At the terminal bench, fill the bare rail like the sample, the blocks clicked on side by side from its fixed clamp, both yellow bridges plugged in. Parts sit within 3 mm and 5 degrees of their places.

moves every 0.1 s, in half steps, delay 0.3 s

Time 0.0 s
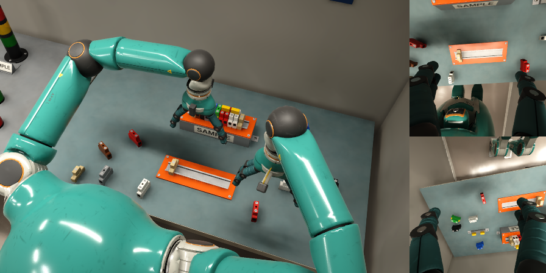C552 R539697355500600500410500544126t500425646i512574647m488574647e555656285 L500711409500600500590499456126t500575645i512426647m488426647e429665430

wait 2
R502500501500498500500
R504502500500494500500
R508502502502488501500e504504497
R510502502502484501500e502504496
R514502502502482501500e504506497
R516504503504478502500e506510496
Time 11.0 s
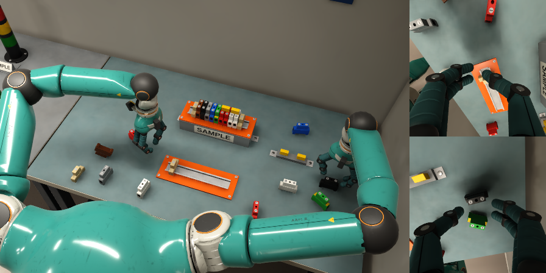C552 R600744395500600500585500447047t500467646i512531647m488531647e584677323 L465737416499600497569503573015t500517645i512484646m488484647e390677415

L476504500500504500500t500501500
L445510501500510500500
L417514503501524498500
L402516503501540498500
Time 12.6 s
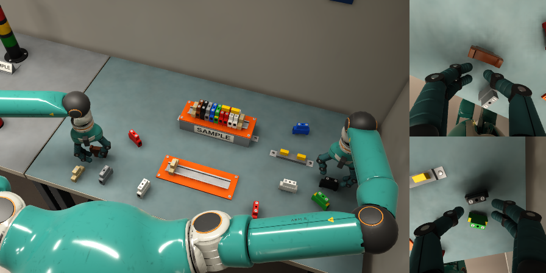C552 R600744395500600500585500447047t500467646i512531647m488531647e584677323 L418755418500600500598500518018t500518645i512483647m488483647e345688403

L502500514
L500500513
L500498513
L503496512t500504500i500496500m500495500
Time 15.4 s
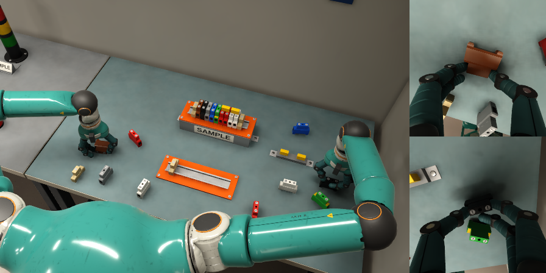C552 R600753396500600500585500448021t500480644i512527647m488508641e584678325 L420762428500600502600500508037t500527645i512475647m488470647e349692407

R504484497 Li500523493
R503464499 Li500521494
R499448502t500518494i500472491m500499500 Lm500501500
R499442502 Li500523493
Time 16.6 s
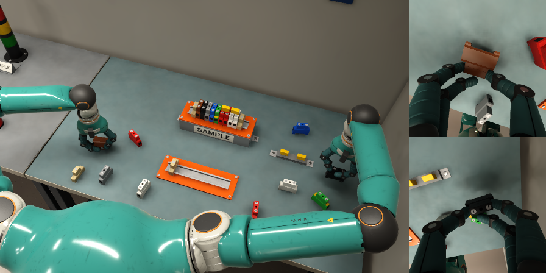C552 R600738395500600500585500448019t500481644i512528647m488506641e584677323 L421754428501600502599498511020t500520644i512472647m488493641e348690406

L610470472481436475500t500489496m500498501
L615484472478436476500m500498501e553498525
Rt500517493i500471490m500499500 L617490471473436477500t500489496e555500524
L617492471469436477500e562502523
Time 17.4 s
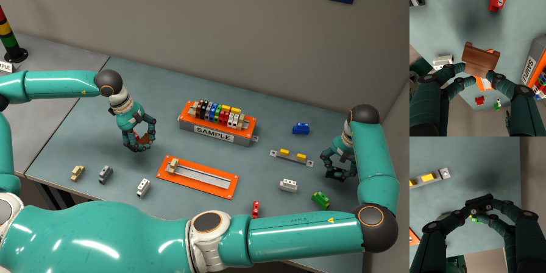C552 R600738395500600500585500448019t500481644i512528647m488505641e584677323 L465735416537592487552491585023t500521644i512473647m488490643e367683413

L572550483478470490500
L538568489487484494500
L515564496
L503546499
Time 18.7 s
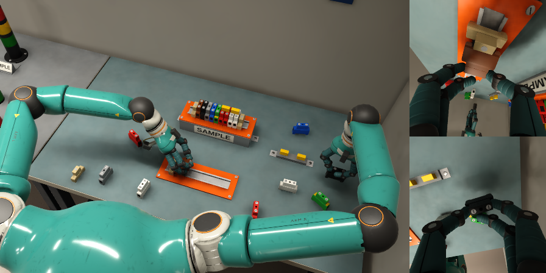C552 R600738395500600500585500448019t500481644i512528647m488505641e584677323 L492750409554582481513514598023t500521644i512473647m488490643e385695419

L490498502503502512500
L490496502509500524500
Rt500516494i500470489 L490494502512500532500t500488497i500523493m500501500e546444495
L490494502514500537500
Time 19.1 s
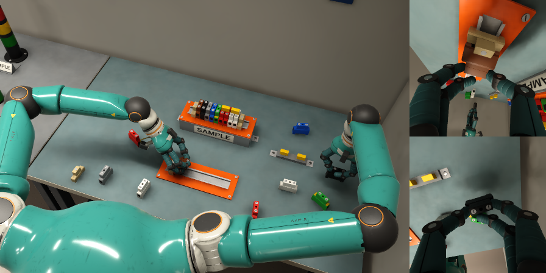C552 R600738395500600500585500448019t500481644i512528647m488505641e584677323 L490750410554582481514513598023t500521644i512473647m488490643e384693418

L490496502513500539500
L491498505513500539500t500487496i500520494
L489500506513500539500t500489497i500519495m500499501
L489504506513500539500t500491497i500518495m500498501
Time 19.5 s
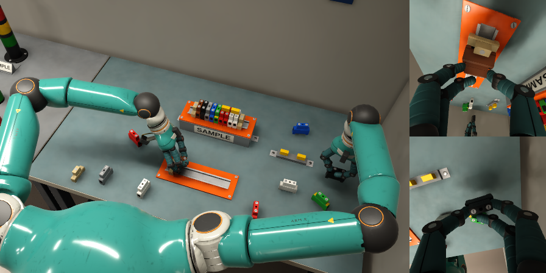C552 R600738395500600500585500448019t500480645i512528647m488505641e584677323 L488748410534594489511507599023t500522645i512474647m488490643e395682417

L489504506513500533500t500488496i500522493m500501500
L491506505509500519500t500481492i500527490m500506497
Lt500480492
Lt500480492i500528490m500506498
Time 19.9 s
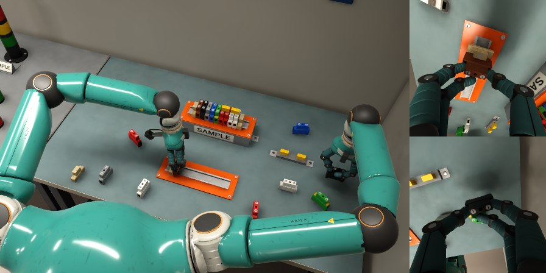C552 R600738395500600500585500448019t500480645i512528647m488505641e584677323 L486747410510599496510503599023t500522645i512473647m488490643e406677414

Lm500502500
hold
hold
L500510500496500503500
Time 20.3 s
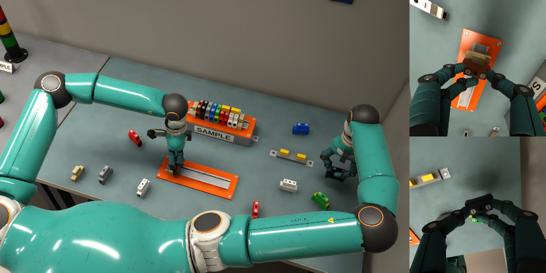C552 R600738395500600500585500448019t500480645i512528647m488505641e584677323 L485748411502600500510500600020t500521645i512473647m488495641e410676412

L502520501493498506500
L502526501
L500528500
L500524500
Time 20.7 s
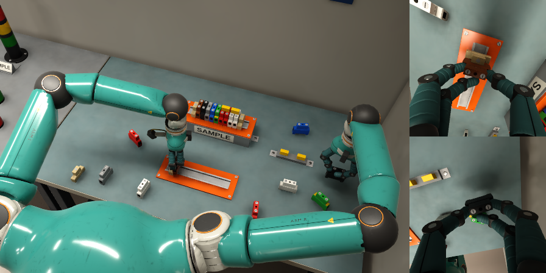C552 R600738395500600500585500448019t500480645i512528647m488505641e584677323 L485749411501600499510501600019t500521645i512473647m488496641e411676412

L498528499i500527491
L498534499t500478491i500525493
L498538499
hold
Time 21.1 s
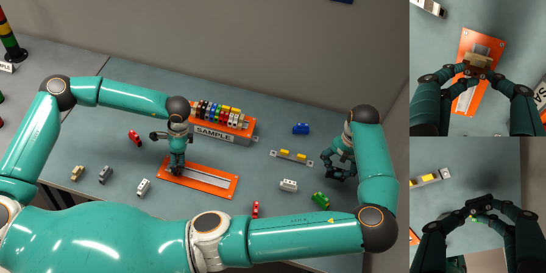C552 R600738395500600500585500448019t500480645i512528647m488505641e584677323 L486753411500600497509503600019t500521645i512473647m488496641e412679413

L496534498
L497520496
L497504496
L497494496
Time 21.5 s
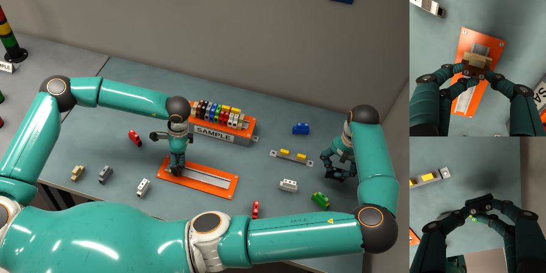C552 R600738395500600500585500448019t500480645i512528647m488505641e584677323 L486753411500600497509503600019t500519644i512471646m488496641e412679413

L497488496
L497488496
hold
hold
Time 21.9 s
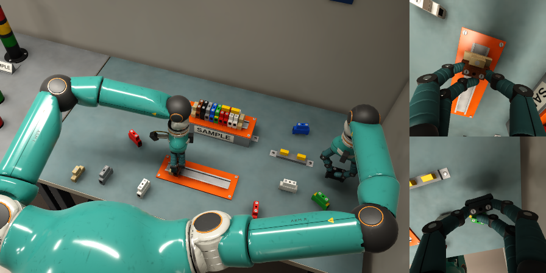C552 R600739395500600500585500448019t500480645i512528647m488505641e584677323 L486752412499600497509503600018t500519644i512471647m488496641e412679413

R468500503500496500500 L498494495t500489496i500514497
R434500504500492500500 L497494492t500501500i500501500
R405498509500480500500 Lt500501500i500498500m500498500
R388498509500466500500 L495488491t500501500i500497500m500497501
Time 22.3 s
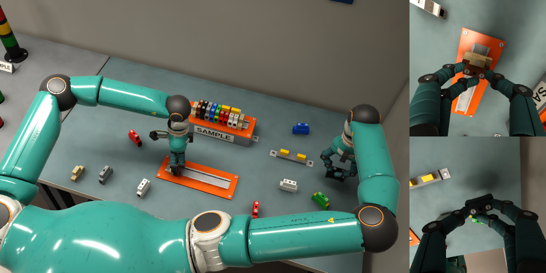C552 R600738396500600500585500448019t500480645i512528647m488505641e584677323 L486752411499600497509503600019t500519645i512472648m488496641e412679413

R378498511502452501500 L491470491t500501499i500495500m500495501
R375500512502442501500 L476456491t500505499i500493499m500485502
R375500512502438501500 L439464489500504500500t500507499m500480504
R375498512500438500500 L401482489502506501500i500499499m500481504
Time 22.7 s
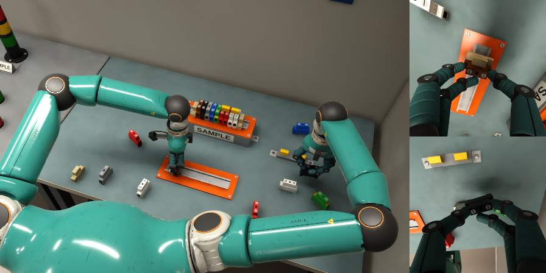C552 R578738398501600500594499466019t500480645i512528647m488505641e583676323 L485750410499600497509503600027t500526646i512470648m488494642e412678413

R375498512500438500500 L383496485503508499500t500504500i500503499m500486502e385478501
R376500510500440500500 L380502484501510498500m500492501e382484493
R378500511500440500500e489520594 L380502484500510500500
R377500513500438500500e476516608 L383504485500510500500
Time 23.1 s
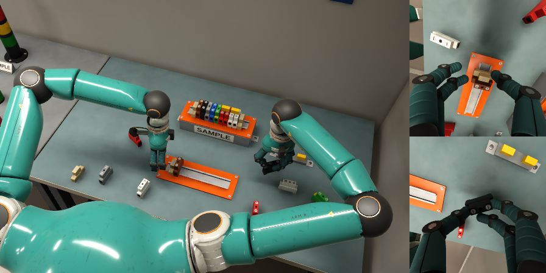C552 R547738401501600502598498518019t500480645i512528647m488505641e585681336 L466744408500600499513501599046t500532645i512466647m488473646e392671413

R375498512501438498500e466520616 L396502487502508501500
R376502510501440498500 L411502487501508503500
R380500512500448500500 L434502491
R384502512500458500500 L452502493
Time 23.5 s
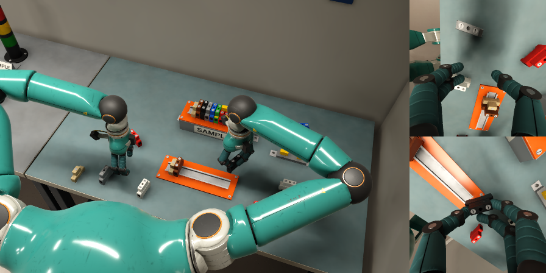C552 R520738404502600503580497561019t500480645i512528647m488505641e580686359 L441745405501600500520500598047t500532645i512468646m488469646e367670409

R401514509500472500500e433516588 L475500497
R425526505500486500500e446512563 L493500501500500500500
R459534503
R488536501
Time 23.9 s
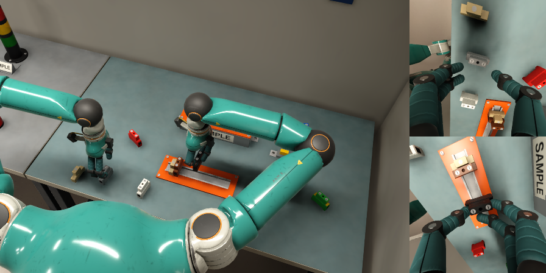C552 R496739406502600503556496583019t500480645i512528647m488505641e565690383 L429745403500600500522500597047t500532645i512468646m488469646e356671404

R500524500
hold
hold
Rt500516494i500470488
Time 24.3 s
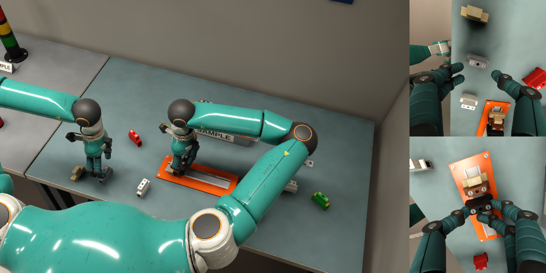C552 R490746407502600503555496584019t500480645i512528647m488505641e561693388 L430745404500600500522500597047t500532645i512468646m488469646e356671404

R500502500 L500502500
R496510503503500504500 L500516500
R491518505 L501532498
R491520505 L501538498
R494520504502500501500 L498536499t500496500i500504500m500503500
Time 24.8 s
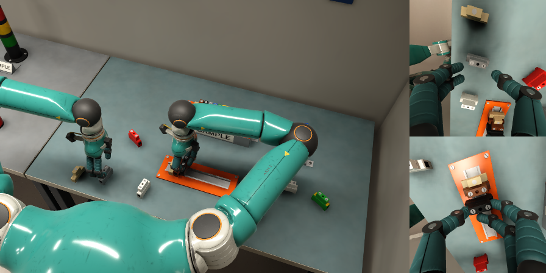C552 R490746407502600503555496584019t500480645i512527647m488505641e562694388 L430745404500600500522500597047t500532645i512468646m488469646e356671405

R499518502 L498528499t500489500i500512500m500511500
R501518498 L500518500t500488500
R501520498 L502510501t500489500i500511500m500511500
R500526500 Lt500497498i500502498m500500499
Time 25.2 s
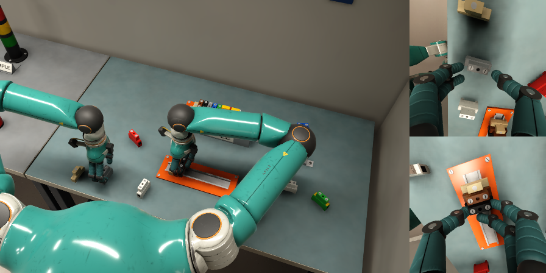C552 R489751408500600505555496584019t500480645i512527647m488505641e561697388 L429753403500600500522500597044t500531645i512470646m488470646e357676407

R502532501t500521490i500476494 Lt500488495i500509497m500504498
R502536501 Lt500479491i500516494m500510495
hold
R504532502 L499500502t500478492i500521494m500511497
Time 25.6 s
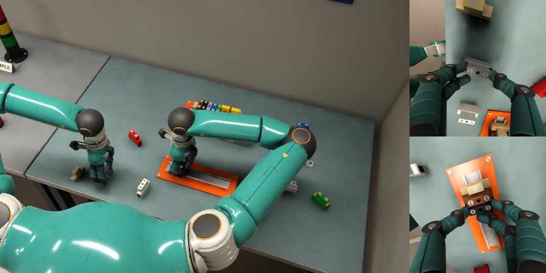C552 R489752408499600506555495584018t500481644i512529646m488505641e562697388 L430754403500600501522499597031t500525646i512475647m488480646e357676407

R503516504 L499484502t500481493i500523494
R503500504 L499464502i500526492e494478489
R503492504 L501448503i500529491m500503500e494468484
R501486503 L502442501e494468484
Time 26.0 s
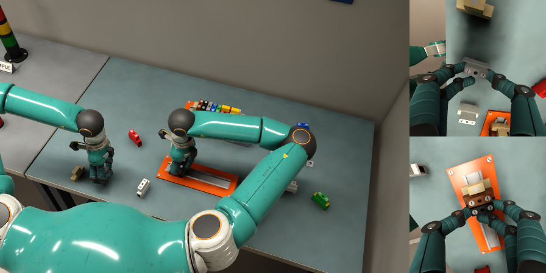C552 R488752408499600507555495584017t500483642i512530646m488505641e561697388 L430754403500600500522500597021t500519644i512472647m488491642e357676407

R500486500 L500450500
L500462500
Rt500520492 L500480500
hold
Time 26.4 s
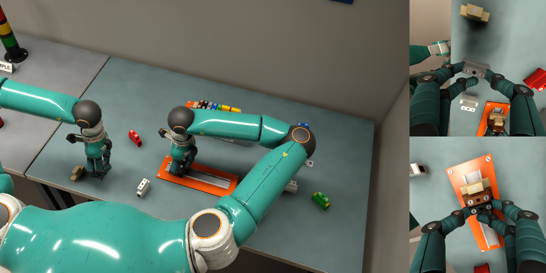C552 R489751408500600505555495584018t500481644i512529648m488505641e561697388 L429745403500600500522500597019t500519644i512471647m488494641e356671404

R501492503
hold
Rt500516493i500479494
R503496504t500506498i500493499 Li500530490
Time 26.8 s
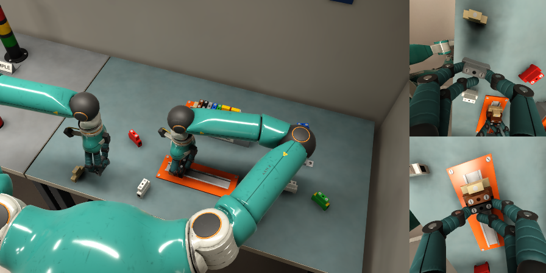C552 R489751408500600505555496584018t500482644i512529648m488505641e561696388 L430739404500600500522500597019t500519644i512471647m488495641e355669403

R504496506t500499500i500501500m500501500 L503498499
R505494509500500500500t500498500i500503500m500502500 L522486501
R506490507t500498499i500504499m500504500 L547476504
R512474508t500499499i500506500m500505501 L576474507498498499500
R524460511500502500500t500493499i500507499m500519504 L598478508498494499500e596482525
R555468524500508500500t500492500i500502499m500520504 L608482509498494499500e609484522
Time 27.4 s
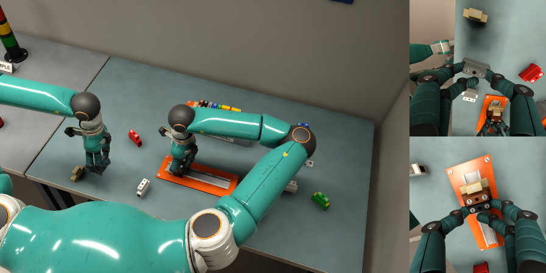C552 R489750409500600505554496584023t500477646i512530648m488505641e561696388 L431738403500600501522500597019t500519644i512471647m488495641e357668404

R589484537500516500500i500498499m500518504 L613486509498494499500e611490517
R605496545497530501500i500496499m500511502 L615486509498492499500
R609502545497542501500m500506501 L613486509498492499500
R609504546499548502500 L613488509498492499500
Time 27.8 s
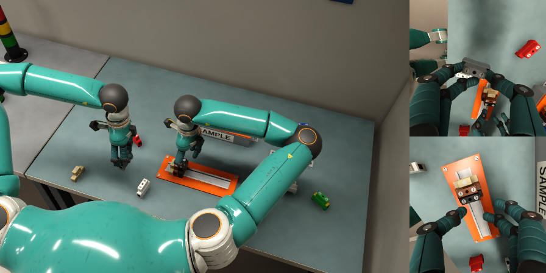C552 R498743413500600505558495581042t500469645i512536647m488523645e568692380 L454733405500600499519501598019t500519644i512471647m488495641e383664410

R609502546499552502500i500499500m500502500e529492452 L610496510498494499500
R610502547497552501500e519488465 L601520510500494500500
R610502547498552499500 L587544508501494498500
R609502546500552500500 L555560506
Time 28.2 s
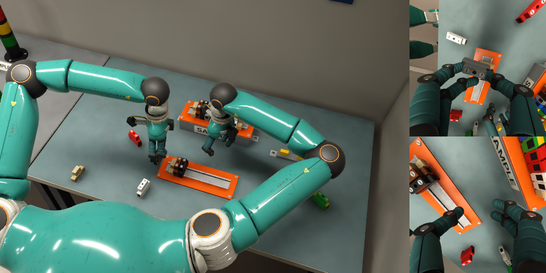C552 R519743421500600504578498563047t500467645i512532647m488530646e575692371 L476730406500600497514503599019t500519644i512471647m488495641e402665410

R609504545498552499500 L522566504
R609502546498552499500 L505556503
R607502545498552499500 L499540502
R607502545499550497500 L499522502
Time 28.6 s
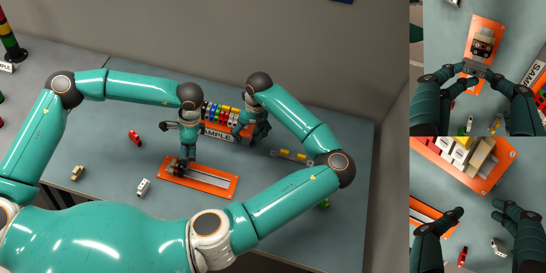C552 R546744432499600502597500523047t500467645i512532647m488531646e579691365 L495740408500600496510504599019t500519644i512471647m488495641e421674408

R605502545499544497500 L500508500t500484495i500530489
R594500540501532498500
R579500535501520498500
R561500526501510498500
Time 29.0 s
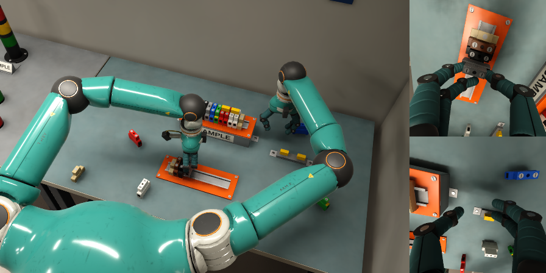C552 R570744442500600500599500484047t500467645i512532647m488531646e576693369 L495748408500600496510504599019t500519644i512471647m488495641e421677409

R543500520501504498500 Lt500482493
R524500511
hold
R499498502501500498500
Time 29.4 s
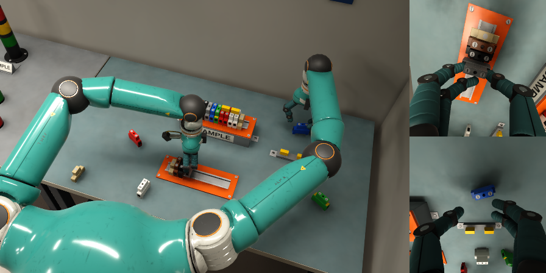C552 R586744448499600500596501471047t500467645i512532647m488531646e572695377 L495748408500600496510504599019t500520645i512472647m488495641e421676409

hold
hold
hold
R498518499500498500500 L495506502501498503500
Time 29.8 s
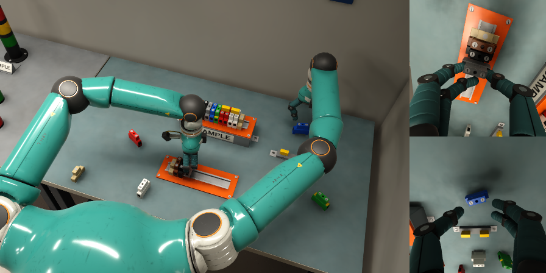C552 R588744449500600500595500470047t500467645i512532647m488531646e571695377 L495748408500600496510504599019t500520645i512472647m488495641e421676409

R496534498 L490512502500496504500
R499538497500498500500 L492516503500498504500
R500532500t500504500i500496500m500496500 L495518502
R498526499t500511500i500488500m500489500 L497518501
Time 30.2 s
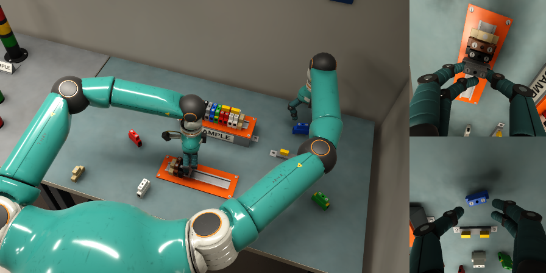C552 R587747449500600500596500471047t500467645i512532647m488531646e572696377 L494749408499600497509503600019t500520645i512472647m488495641e421677409

R498518499t500511500i500488500m500489500 L500520500
R501510498t500511500i500489500m500489500 L500520500
Rt500503498i500497498m500499499 L498526499i500528490
Rt500511495i500490496m500495497 L497534501t500479490i500525493
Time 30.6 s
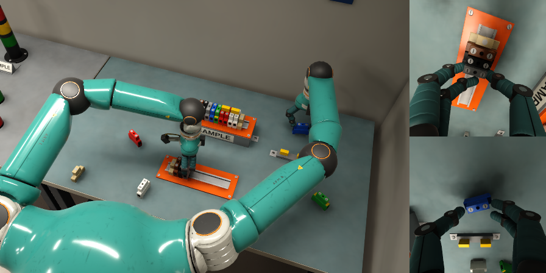C552 R587753449500600500596500472040t500471645i512528647m488528646e572698376 L494752408498600497508504600019t500520645i512472647m488495641e421678409

Rt500519491i500483493m500490495 L498538499
Rt500520492
R503500504t500520493i500479494m500490497 L499532497
R503484504i500477493 L499518497
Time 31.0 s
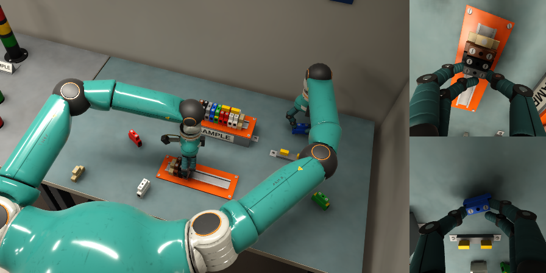C552 R587753449500600500596500472030t500476645i512525647m488519645e573699376 L494753409498600497508503600019t500519644i512471647m488495641e421679410

R504464502i500475493 L497502496
R502446501i500472491m500497500 L497492496
R500440500 L499486497
R498448499 L499486497
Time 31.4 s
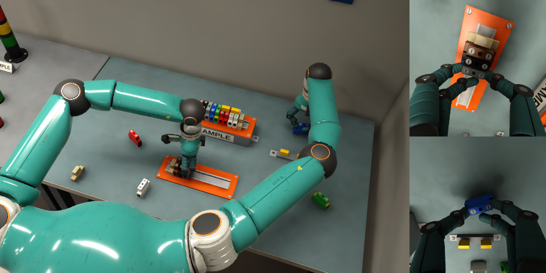C552 R587751449500600500596500472020t500481643i512528647m488507641e572697376 L494753409498600496508504600018t500518643i512471646m488495641e421679410

R498462499
R498478499
hold
hold
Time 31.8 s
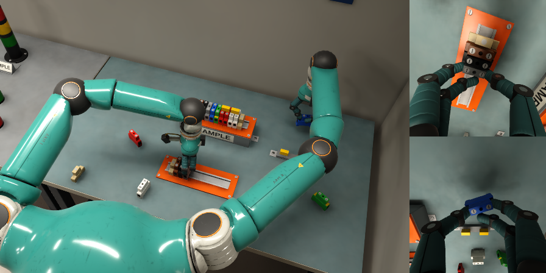C552 R587740449500600500596500472019t500481643i512528647m488505641e571693377 L494752409498600496508504600019t500519644i512471648m488495641e421678410

Rt500517494i500471490
R495500497 Lt500484494i500520495
R471500486500496500500 L498492495t500495498i500507499
R443500471500492500500e526488459 L499492493t500501500i500499500m500499500
R415498456500478500500 L497492492t500502500i500498500m500498501
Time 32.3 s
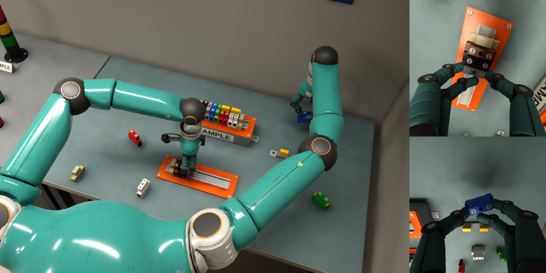C552 R587738449500600500596500472019t500481644i512528647m488505641e571693377 L494752409498600496508504600019t500519644i512471648m488495641e421678410

R395498446502464501500 L496488494t500502499i500496499m500496500
R386500442502452501500 L491470500t500501499i500495500m500495501
R387500440500446500500 L479452508t500507499i500493499m500481503
R384498441500442500500 L447458528t500508500i500498499m500480504
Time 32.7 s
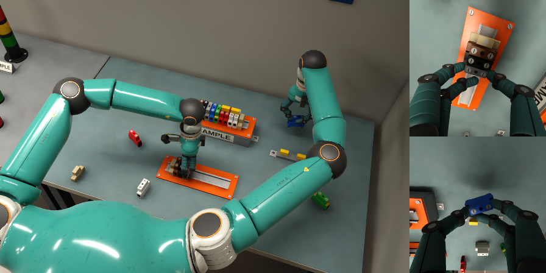C552 R573738442501600500599499484019t500481644i512528647m488505641e577690367 L493751408498600497509503600025t500524645i512470648m488494642e421677409

R384498441500440500500 L414474548t500507501i500501499m500482504e413478517
R383498443498440499500 L396488557501500498500i500503499m500489502e398482516
R385498444498442499500 L393490558503500499500
R385498444500442500500e485494526 L393492558503500499500i500502500
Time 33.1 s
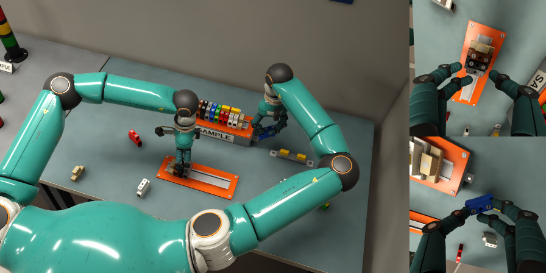C552 R551738431502600502598498519019t500481644i512528647m488505641e579689362 L488744410498600497509503600040t500529645i512465647m488480644e415673410

R386500442500442500500 L397492556503500499500m500498500
R386500442498448499500 L406492549
R391504445498456499500 L420494544502500501500
R409516453498470499500 L440496534
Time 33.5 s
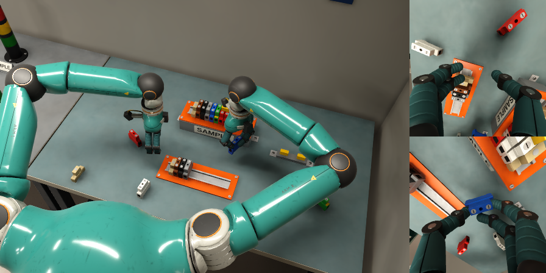C552 R526738419503600503580496559019t500481644i512528647m488505641e578688365 L465741424499600499508501600047t500532645i512468646m488470646e392671413

R431528463500484500500 L459496523
R463536480499494502500 L479498512500500500500
R489538495
R500524500e503506499
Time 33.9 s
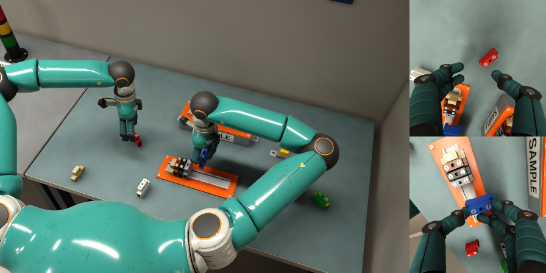C552 R503740407503600504557495582019t500481644i512528647m488505641e570690378 L447740433500600500509500600047t500532645i512469647m488469646e376672412

R500508500
hold
hold
R495506502502502501500 L500500500
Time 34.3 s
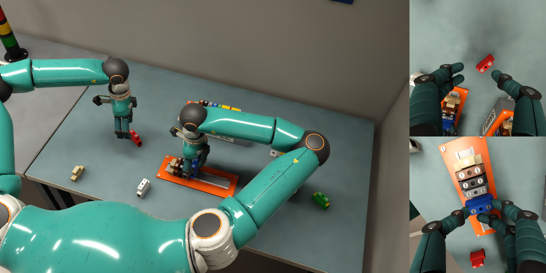C552 R498747405503600503554496584019t500481644i512528647m488505641e568693381 L445740435500600500509500600047t500532645i512469647m488469646e374672411

R490514502503502499500
R491518500
R493518501
R497518501t500516494i500470489
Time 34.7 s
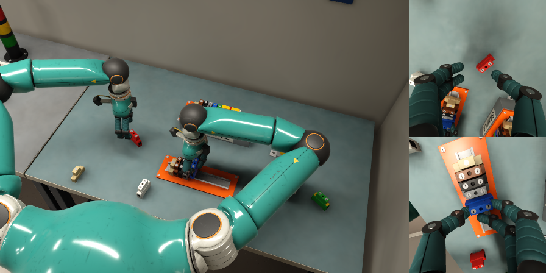C552 R498747405503600504555495583019t500481644i512528647m488505641e568693381 L445739435500600500509500600047t500532645i512469647m488469646e374672411

R500520500
R501520498
R500526500500500500500
R502532501t500520492i500475493
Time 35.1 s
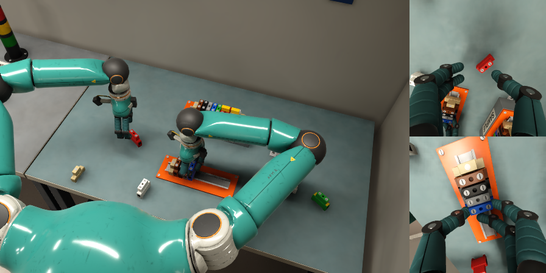C552 R496751405503600505555494583019t500481644i512528647m488505641e566695383 L444739435500600500509500600047t500532645i512469647m488469646e374672411

R502536501
hold
R503532504
R503516504
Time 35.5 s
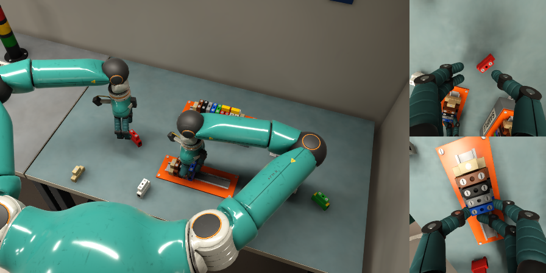C552 R496752405502600506555494583018t500482643i512530647m488505641e567696383 L444739435500600500509500600047t500532645i512469647m488469646e374672411

R503500504
R503492504
R501486503
hold
